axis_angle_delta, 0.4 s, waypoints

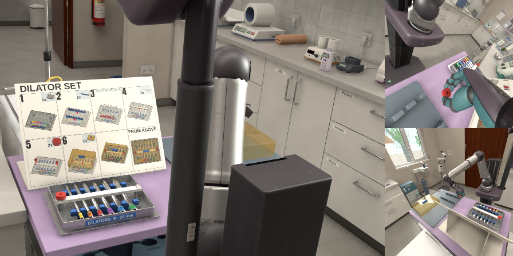R 417 -161 91, 0 -1 -100, -38 92 -1, 18, tips 15 30 124, 24 63 125, 6 64 125, -10 42 57, -22 41 51. Base. Camera -612 480 679, 80 -47 -36, -48 -87 8

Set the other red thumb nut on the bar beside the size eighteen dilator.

position: 2.2 10.2 0.0; rotation: 0.01 0.01 1.00 31.0; gripper: 0.4; thumb: 0.1 1.1 -0.3; index: -0.2 -0.6 -0.1; middle: 0.1 -0.5 -0.2; ring: 0.1 -0.1 0.1; little: 0.1 -0.1 0.1
base: 0.0 -0.1 0.0
